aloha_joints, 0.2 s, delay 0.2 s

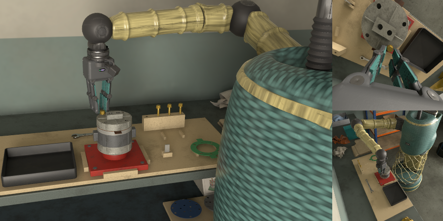R joints 106 29 83 103 103 87 -93, 702 5 180, 1 0 -100, 24 97 1, 19. Torso joints 552. Base. Camera -247 658 642, 66 -65 -38, -69 -72 3
[1.844, 0.511, 1.449, 1.802, 1.798, 1.524, -1.626, 0.17, 0.552, 0.000, 0.000, 0.000]

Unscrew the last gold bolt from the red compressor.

[1.897, 0.534, 1.391, 1.836, 1.829, 1.488, -0.866, 0.06, 0.551, 0.000, 0.000, 0.000]
